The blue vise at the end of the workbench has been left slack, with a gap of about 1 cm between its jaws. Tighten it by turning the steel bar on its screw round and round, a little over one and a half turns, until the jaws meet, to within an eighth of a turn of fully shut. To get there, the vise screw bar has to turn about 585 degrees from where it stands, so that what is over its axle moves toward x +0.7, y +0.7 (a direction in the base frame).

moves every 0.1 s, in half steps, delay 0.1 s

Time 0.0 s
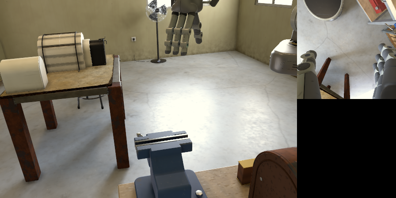C524 R533549475500600500443500418153t500408676i530590678m500590678r470590678e624445490

hold
R495504497494502500500
R486514490485504500500
R477524486477506500500
R470532480469510500500
R465534476463510500500
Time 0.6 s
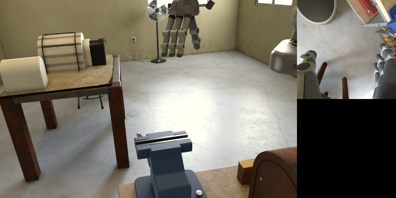C524 R528554472500599484439487422153t500408676i530590678m500590678r470590678e619447492

R465534474462510502500
R465534474462512502500
R467534475462510502500
R465536476462510502500
R465536476462512502500
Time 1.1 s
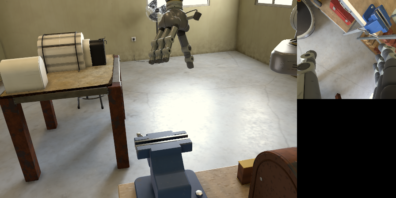C524 R518563464496587451432461438153t500408676i530590678m500590678r470590678e606452497

R467536477462512502500
R467536475463510500500
R465536474463510500500
R465538474462512502500
R468538473462512502500e446552531
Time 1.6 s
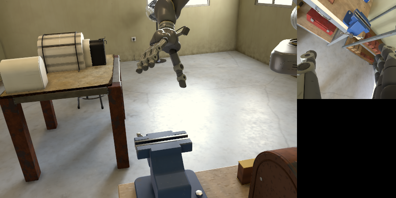C524 R508573456489565425427443462153t500408676i530590678m500590678r470590678e591463506

R470538473462512502500
R468538473462512502500
R466538472463510500500
R468538473465510501500
R466538470462512502500
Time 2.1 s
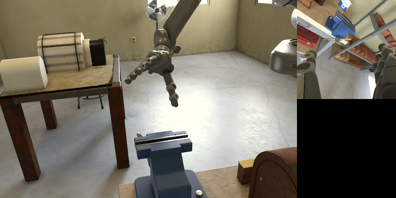C524 R499583448480536409425434490153t500408676i530590678m500590678r470590678e576482516

R466538470462512502500
R468538473463512500500
R474532474467510500500
R480526480475508502500
R489516487485506502500
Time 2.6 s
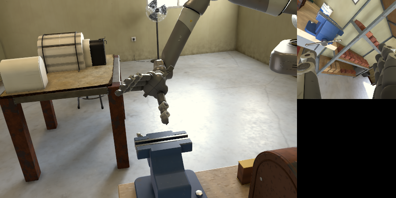C524 R490592441471506404426435518153t500408676i530590678m500590678r470590678e566507523

R497506495
hold
R500498500
hold
R497494487
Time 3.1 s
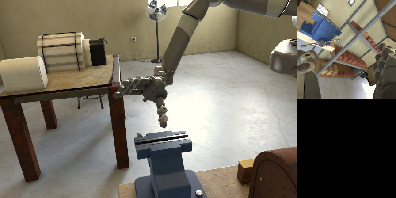C524 R490592440470504405427435521153t500408676i530590678m500590678r470590678e565509523

R494486467
R492478450501498498500
R489474441e497482456
R487472439e498482454
R488470435e500486463
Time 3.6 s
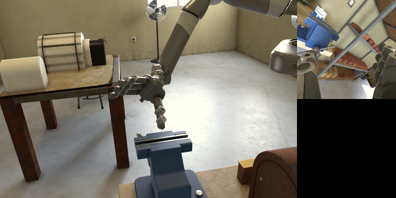C524 R487587427471504404426436520153t500408676i530590678m500590678r470590678e564506514

R488476437
R487488441
R478498449
R467504460
R459512475
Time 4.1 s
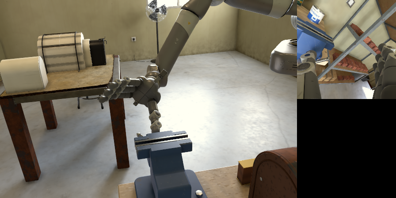C524 R481584412471504404426436519153t500408676i530590678m500590678r470590678e563508505

R454526486
R457542491
R460562496
R474574497
R495584495
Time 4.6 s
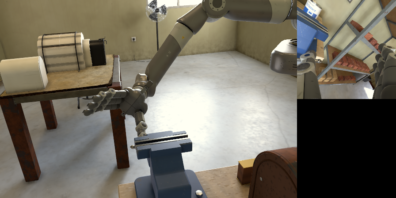C524 R471595409472504404424437519153t500409676i530590678m500590678r470590678e559526500

R520578503e496546499
R543566511
R559550511t500495498
R571534513t500493497
R577510512t500491496
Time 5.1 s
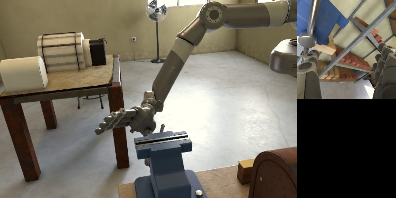C524 R481610411470504405426436521153t500414679i530590678m500590678r470590678e559530504

R580488511t500489495
R572464509500498500500t500488495
R558444507t500490495
R536430503t500493496
R515422498t500497498
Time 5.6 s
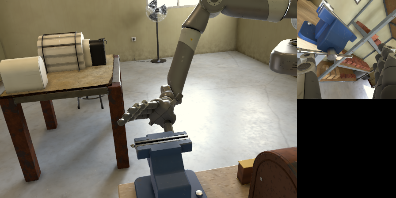C524 R497600413469504405428434520153t500402673i530590678m500590678r470590678e562514511

R491424496t500500499e515440490
R469432492t500503502
R449446489t500506503
R435462487t500509505
R427486485t500513507
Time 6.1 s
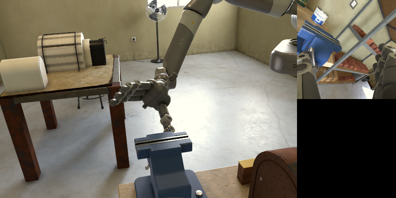C524 R488584411471505404426435519153t500396670i530590678m500590678r470590678e564505507

R425508486t500515508
R431532488t500517508
R440552490t500516507
R457570497t500513505
R480582499t500509503
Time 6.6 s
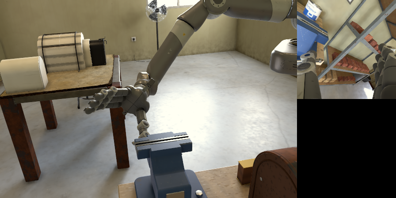C524 R472592407472504404425437519153t500413678i530590678m500590678r470590678e559523500

R504584501t500504501
R527578507t500498500
R547566510t500494499
R563552513t500490497e500498516
R575530514t500487495e502474523
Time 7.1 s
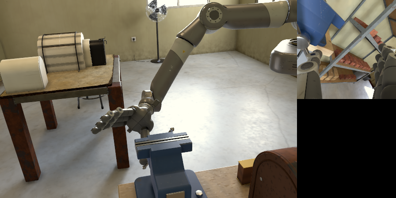C524 R479609409470503405427436521146t500421681i530590678m500590678r470590678e559531502

R581508513t500484493
R577488512t500482492
R568472510t500482492
R546462506t500486493
R531466502t500490495
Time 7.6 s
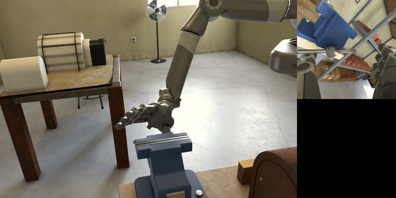C524 R496604411469504405428434521153t500403674i530590678m500590678r470590678e560519510

R518472503t500495497
R510478503t500499500
R504486501t500502501
Rt500504502
Rt500506503
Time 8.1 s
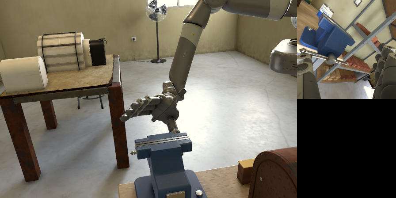C524 R498600412470504405427434520153t500399672i530590678m500590678r470590678e562514511

Rt500508504
Rt500509505
R499504504t500510505
R493516511t500511506
R488518530t500510505
R485514556t500505502
R484494576t500500499
